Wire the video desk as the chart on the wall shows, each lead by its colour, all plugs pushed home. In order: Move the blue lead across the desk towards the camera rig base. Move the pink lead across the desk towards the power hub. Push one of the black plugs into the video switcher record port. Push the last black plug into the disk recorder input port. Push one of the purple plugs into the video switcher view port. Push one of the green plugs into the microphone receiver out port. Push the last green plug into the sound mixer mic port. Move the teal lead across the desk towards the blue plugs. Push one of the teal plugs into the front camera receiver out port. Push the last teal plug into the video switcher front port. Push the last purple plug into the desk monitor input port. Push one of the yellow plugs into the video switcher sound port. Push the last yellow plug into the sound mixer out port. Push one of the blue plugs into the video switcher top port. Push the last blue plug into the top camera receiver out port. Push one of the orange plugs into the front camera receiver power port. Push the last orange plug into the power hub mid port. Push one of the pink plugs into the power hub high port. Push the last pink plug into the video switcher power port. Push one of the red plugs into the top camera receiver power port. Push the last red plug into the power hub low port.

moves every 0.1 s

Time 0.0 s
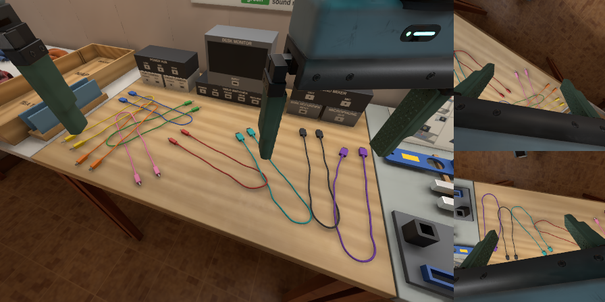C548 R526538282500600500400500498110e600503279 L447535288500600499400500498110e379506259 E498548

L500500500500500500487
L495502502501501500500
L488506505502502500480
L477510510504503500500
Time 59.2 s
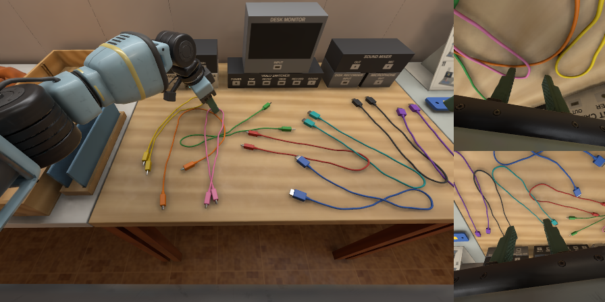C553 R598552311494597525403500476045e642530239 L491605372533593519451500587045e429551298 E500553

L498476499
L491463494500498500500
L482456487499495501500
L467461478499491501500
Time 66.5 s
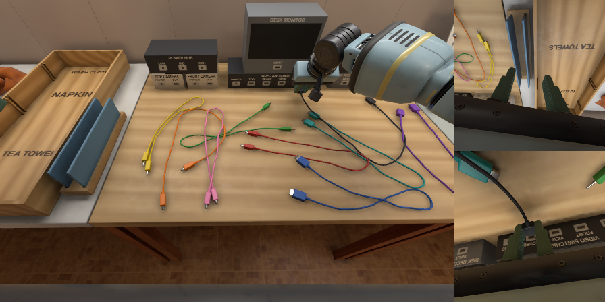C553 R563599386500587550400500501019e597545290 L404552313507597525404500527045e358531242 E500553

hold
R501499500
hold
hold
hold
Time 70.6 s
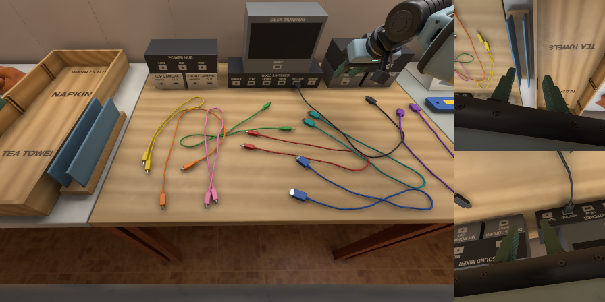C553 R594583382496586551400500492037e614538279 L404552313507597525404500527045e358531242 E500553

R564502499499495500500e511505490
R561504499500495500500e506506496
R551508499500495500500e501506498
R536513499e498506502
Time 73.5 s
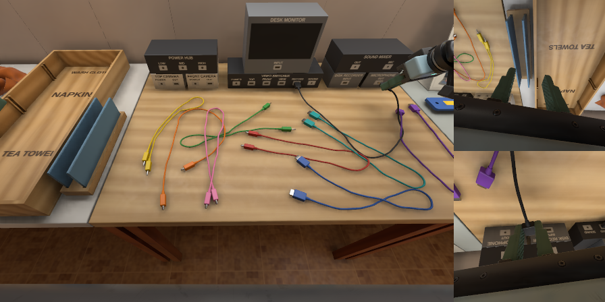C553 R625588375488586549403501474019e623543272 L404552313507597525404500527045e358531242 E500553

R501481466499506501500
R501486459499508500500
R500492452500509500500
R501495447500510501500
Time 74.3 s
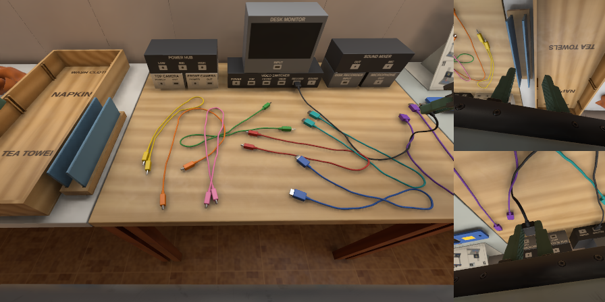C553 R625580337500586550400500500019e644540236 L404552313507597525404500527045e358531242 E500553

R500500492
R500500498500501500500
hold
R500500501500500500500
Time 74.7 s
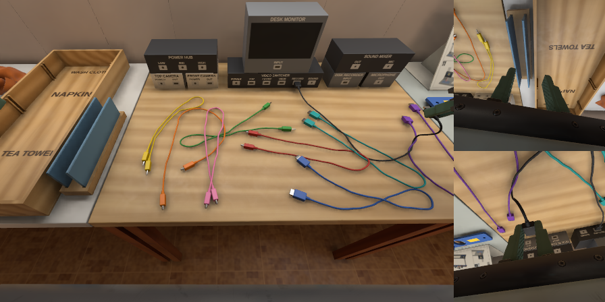C553 R625580335501587550400500501019e644540234 L404552313507597525404500527045e358531242 E500553

B504502500
B514506500
B527513500
B539519500
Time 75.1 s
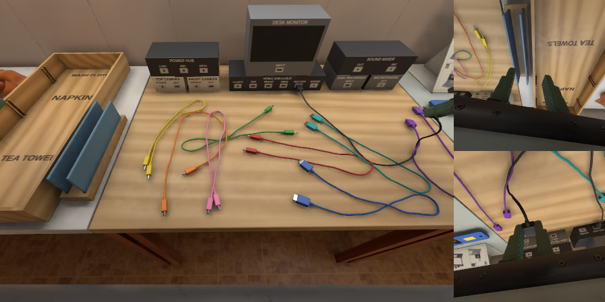C553 R625580336500586550400500501019e643540235 L404552313507597525404500527045e358531243 E500553

B547523501
B551524501
B549523500
B543521500
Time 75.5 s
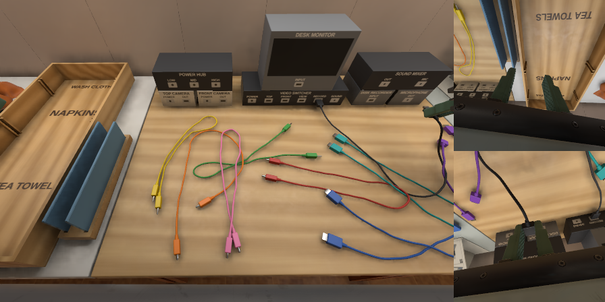C554 R625580335501587550400500501019e644540234 L404552313507597525404500527045e358531241 E500553

B533516500
B520510500
R502499497 B507503500
hold
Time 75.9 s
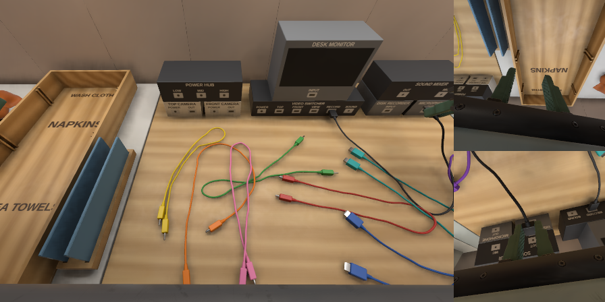C554 R625580335501587550400500501019e644540233 L404552313507597524404500527045e359531241 E500553

hold
hold
hold
hold
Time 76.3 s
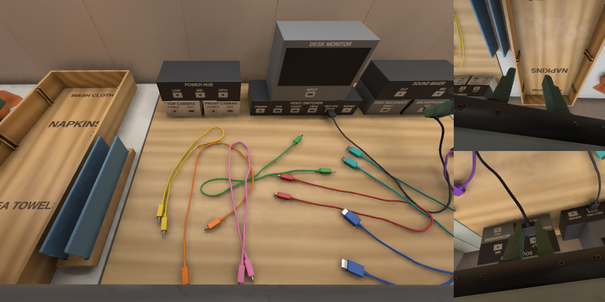C553 R625580335501587550400500501019e644540234 L404552313507597525404500527045e358531242 E500553

hold
R500501500
R499507504
R498515508
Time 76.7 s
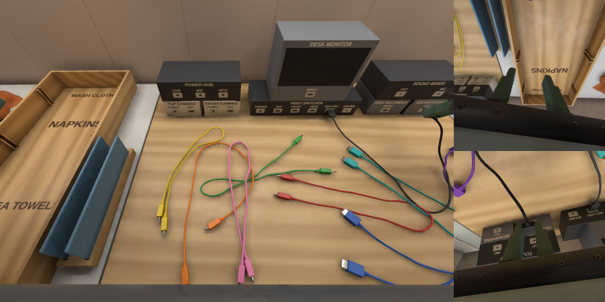C553 R625581336501587550400500501019e644540235 L404552313507597525404500527045e358531242 E500553

R498524513
R497530517
R497531520
R498528520
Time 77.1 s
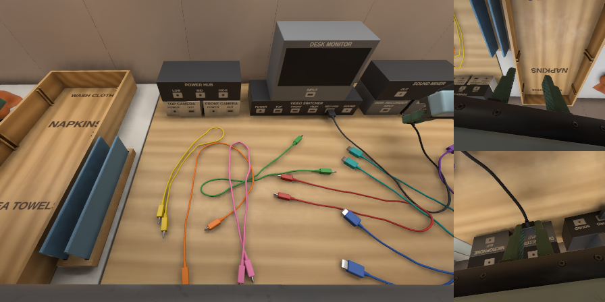C553 R624593343501587550400500501019e642543241 L404552313507597525404500527045e358531242 E500553

R499522517
R499514512
R500506506
R500501502
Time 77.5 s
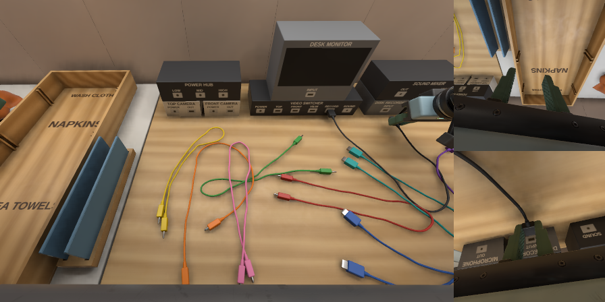C553 R624600348501587550400500501019e640545246 L404552313507597525404500527045e358531242 E500553

R500500500
hold
R500501501
R502502508
R504504516501500500500
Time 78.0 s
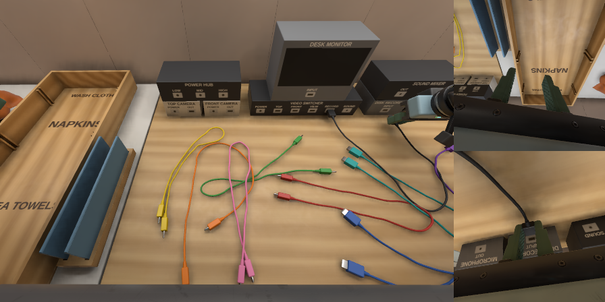C553 R624600351501587550400500501019e639546248 L404552313507597525404500527045e358531242 E500553

R503504519502500500500
R502504518e493500513
R501501515
R501499512
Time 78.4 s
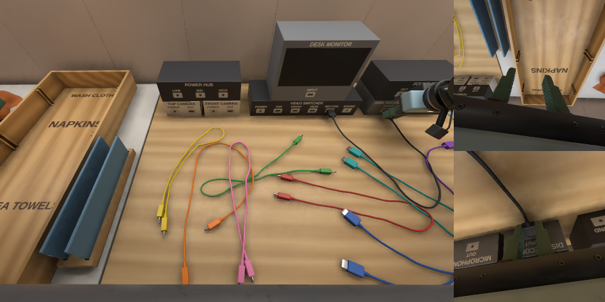C553 R625602357501586551400500501019e636546254 L404552313507597525404500527045e358531242 E500553

R500500512
R500500514
R500500513
hold
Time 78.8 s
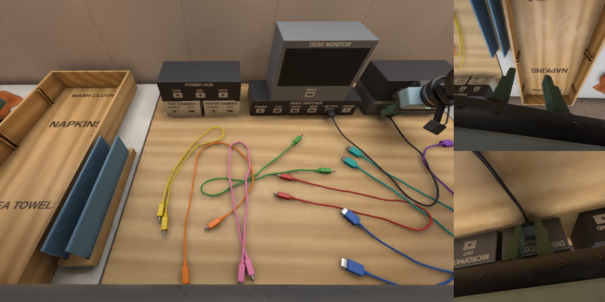C553 R626602360500587549400500501019e634547258 L404552313507597525404500527045e358531242 E500553

hold
hold
hold
hold
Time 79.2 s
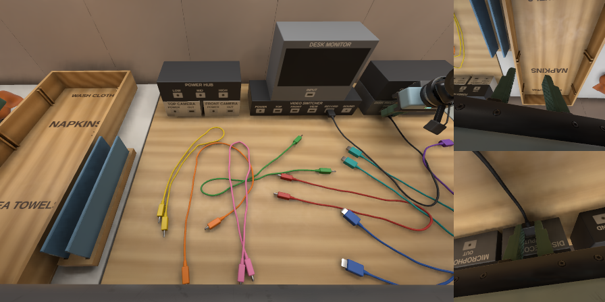C553 R626602360500587549400500501019e634547258 L404552313507597525404500527045e358531242 E500553

hold
hold
R499500510503501500500
R499500509
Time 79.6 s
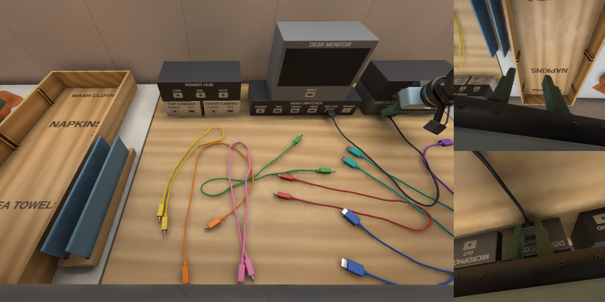C553 R626602360501587549400500501019e634547258 L404552313507597525404500527045e358531242 E500553

R499500506
R499500504
R499500508
R499500512
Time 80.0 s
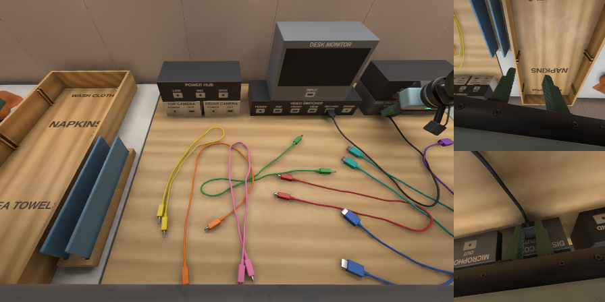C553 R626602360501587550400500501019e635547257 L404552313507597525404500527045e358531242 E500553

R499500514
hold
R500500514
hold
hold
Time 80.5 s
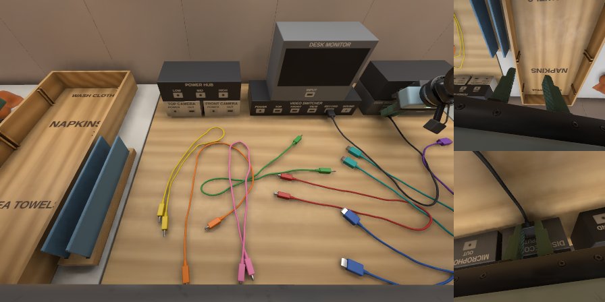C553 R626602360500587549400500501019e634547259 L404552313507597525404500527045e358531243 E500553

R500500507
R499500500
R499500492
R498499485501500500500
